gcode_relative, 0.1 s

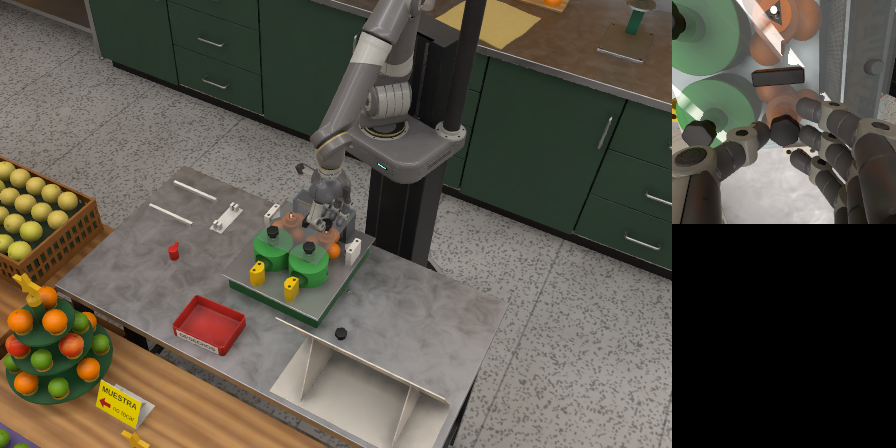R 402 102 208, 1 -1 -100, -99 -13 -1, 29, tips 0 -26 176, 30 20 177, 0 26 178, -30 18 177. Base. Camera 1385 1008 1572, -52 -46 -72, -69 72 4

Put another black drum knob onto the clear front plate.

G91 G1 X0.0 Y-0.3 Z1.1 A0.0 B0.0 C11.4 S36.4
M100 (thumb) 0.0 -2.7 0.0
M100 (index) 0.0 3.6 0.5
M100 (middle) 0.0 2.3 0.0
M100 (ring) 0.0 3.7 0.5
